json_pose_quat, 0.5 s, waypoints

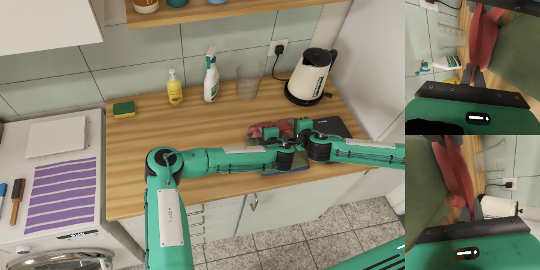R 688 -232 1003, 86 2 -51, 51 -1 86, 8. L 672 -114 1003, 85 -4 -53, -53 2 -85, 9. Base. Camera 113 197 1871, 56 -8 -83, -17 -99 -2
{"right": {"position": [0.688, -0.232, 1.003], "rotation": [0.342, 0.614, 0.616, 0.357], "gripper": 0.008}, "left": {"position": [0.672, -0.114, 1.003], "rotation": [0.333, -0.606, 0.632, -0.351], "gripper": 0.009}, "base": [0.000, 0.000, 0.000]}

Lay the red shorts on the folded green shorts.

{"right": {"position": [0.642, -0.235, 0.967], "rotation": [0.355, 0.605, 0.611, 0.367], "gripper": 0.004}, "left": {"position": [0.626, -0.115, 0.968], "rotation": [0.346, -0.601, 0.624, -0.361], "gripper": 0.004}}
